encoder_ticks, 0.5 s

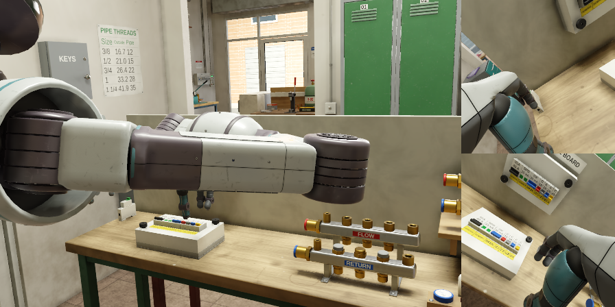R joints 96 57 -80 138 48 -88 80, 553 -142 1057, -1 0 -100, 100 1 -1, 69, tips 21 13 153, 34 103 154, 9 103 154. L joints 115 72 -106 122 53 -58 62, 652 326 1020, 0 0 -100, -100 0 0, 50, tips 21 -9 153, 22 -106 155, 9 -54 93. Torso joints 504. Base. Camera -388 -790 1421, 86 48 -19, 48 -88 -5
3141,2695,1135,3623,2596,1047,2953,69,21,13,153,34,103,154,9,103,154,3360,2871,841,3437,2651,1383,2752,50,21,-9,153,22,-106,155,9,-54,93,504,0,0,2048

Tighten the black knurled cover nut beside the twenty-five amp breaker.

done
